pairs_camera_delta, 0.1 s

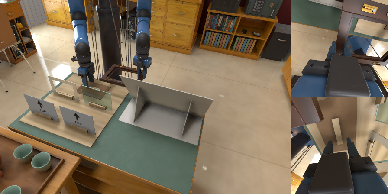R -342 -86 1154, -5 75 66, -35 61 -71, 46. L -22 -128 1145, -4 75 65, -94 -25 23, 24. Base. Camera 772, 5 -75 -66

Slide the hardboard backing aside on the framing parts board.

R: position x=+0 y=-1 z=+0 | L: position x=-1 y=+0 z=+0 rotation rx=+0.4 ry=+0.0 rz=+0.8 grip=-23 | base forward=+0 left=+0 turn_left=+0.0
